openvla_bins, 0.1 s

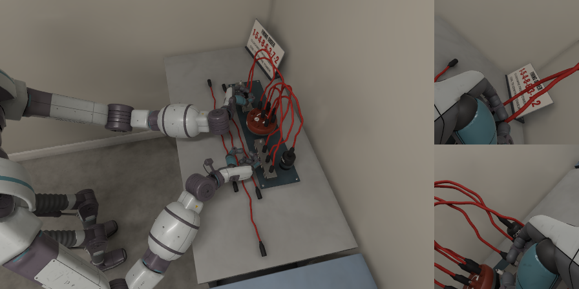R 115 26 1066, 27 -66 70, 94 33 -6, 8, tips 24 38 133, 26 78 135, 9 54 93. L 156 -231 1215, 88 -21 42, 44 67 -59, 0, tips 23 -47 133, 27 -72 136, 9 -56 79. Base. Camera 1835, 0 -53 -85

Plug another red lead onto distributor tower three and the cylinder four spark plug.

128 128 128 128 128 128 18 128 128 128 128 128 128 128 128 128 128 128 128 128 128 126 0 127 129 129 128 127 129 128 128 128 128 128 128
